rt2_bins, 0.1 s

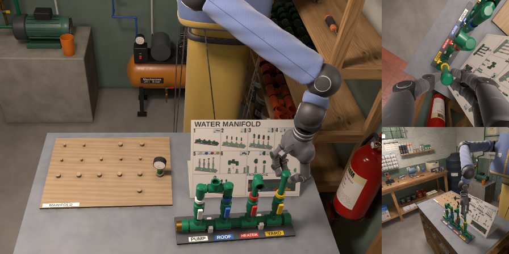R 852 235 1103, -3 -4 -100, -76 -65 5, 20, tips 0 -21 176, 15 21 178, -15 21 178. Base. Camera 1747 -44 2092, -73 -3 -68, -8 100 5

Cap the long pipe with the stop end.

0 128 128 128 128 128 128 248 128 126 129 128 130 129 128 130 128 128 128 128
